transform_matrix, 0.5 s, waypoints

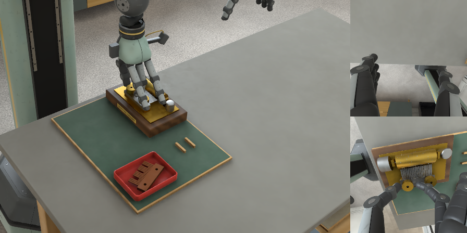R 408 20 80, 6 0 -100, 100 -4 6, 31, tips 0 -25 145, 23 102 129, 0 24 147, -23 102 129. L 375 416 178, 0 0 -100, 0 -100 0, 126, tips 0 76 145, 23 -74 147, 0 -74 147, -23 -74 147. Base. Camera 1219 -528 830, -57 50 -65, 59 80 8
right matrix: 0.036 0.998 0.056 0.408 0.999 -0.035 -0.003 0.020 -0.001 0.056 -0.998 0.080; gripper: 0.031; thumb: 0.000 -0.025 0.145; index: 0.023 0.102 0.129; middle: 0.000 0.024 0.147; ring: -0.023 0.102 0.129
left matrix: 1.000 0.000 -0.002 0.375 0.000 -1.000 -0.001 0.416 -0.002 0.001 -1.000 0.178; gripper: 0.126; thumb: 0.000 0.076 0.145; index: 0.023 -0.074 0.147; middle: 0.000 -0.074 0.147; ring: -0.023 -0.074 0.147
base: 0.000 0.000 0.000

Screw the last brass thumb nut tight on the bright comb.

right matrix: 0.008 0.998 0.061 0.409 1.000 -0.008 0.001 0.021 0.001 0.061 -0.998 0.080; index: 0.023 0.103 0.130; middle: 0.000 0.023 0.147; ring: -0.023 0.102 0.130
left matrix: 1.000 0.001 -0.002 0.375 0.001 -1.000 -0.002 0.416 -0.002 0.002 -1.000 0.178
